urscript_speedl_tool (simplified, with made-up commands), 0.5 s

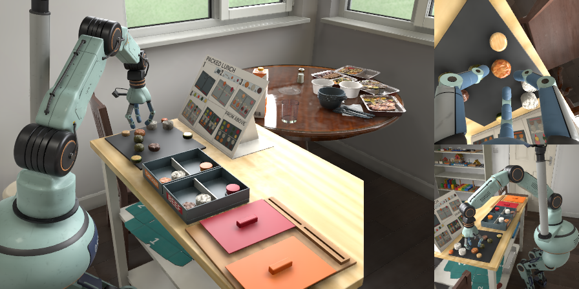R -305 689 1566, 0 100 1, 56 -1 83, 43, tips 0 -43 147, 20 11 146, -20 11 147. Base. Camera 752, 0 45 89, 100 0 0

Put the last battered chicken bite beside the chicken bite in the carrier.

speedl(in_tool([-0.003, -0.002, 0.057, 0.00, 0.00, 0.00]), a=5)
rq_move(178)
set_thumb([0.000, 0.000, 0.000])
set_index([0.000, 0.000, 0.000])
set_middle([0.000, 0.000, 0.000])
set_base([0.000, 0.000, 0.000])
